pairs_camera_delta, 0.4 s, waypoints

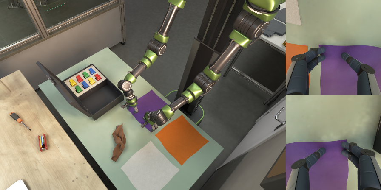R -80 104 1387, -4 54 84, -67 -64 38, 39, tips 0 -29 145, 12 28 147, -12 27 147. L 45 215 1319, -2 57 82, -68 -61 40, 40, tips 0 29 146, 12 -28 146, -12 -28 146. Base. Camera 2084, 3 -55 -83

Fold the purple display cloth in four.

R: position x=+0 y=+1 z=+2 rotation rx=+0.0 ry=+0.0 rz=+0.1 grip=+1 thumb thumb_x=+0 thumb_y=+1 thumb_z=+0 index index_x=+0 index_y=+0 index_z=+0 middle middle_x=+0 middle_y=+1 middle_z=+0 | L: position x=+0 y=+1 z=+2 rotation rx=+0.0 ry=-0.1 rz=+0.0 grip=+1 thumb thumb_x=+0 thumb_y=+0 thumb_z=+0 index index_x=+0 index_y=+0 index_z=+0 middle middle_x=+0 middle_y=+0 middle_z=+0 | base forward=+0 left=+0 turn_left=+0.0
